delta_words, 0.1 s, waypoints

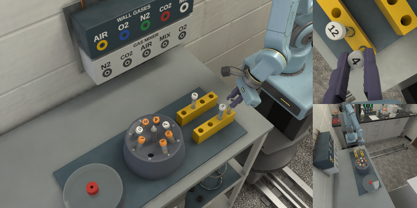R 244 844 676, -50 86 -9, -19 0 98, 19. Base. Camera 966, -1 79 61, 100 1 0

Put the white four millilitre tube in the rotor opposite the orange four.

R up 14 tipaway 0 close 19
